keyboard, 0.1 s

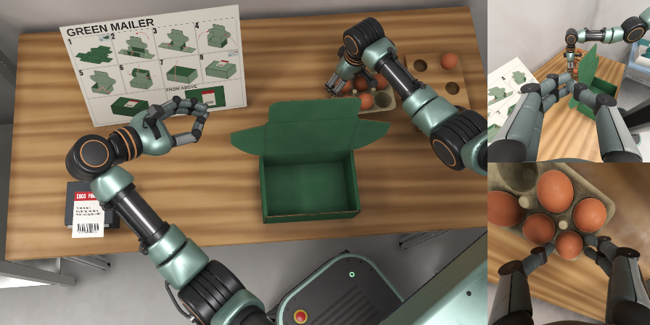R 269 1265 603, 0 100 0, -75 0 -66, 46, tips 0 -32 145, 12 31 147, -12 32 147. L -84 929 378, 76 41 51, 56 0 -83, 0, tips 0 4 145, 12 -5 146, -12 -4 146. Base. Camera 1322, 0 96 29, 100 0 0

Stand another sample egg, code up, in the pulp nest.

R> d10 r17 w2 q1 z2
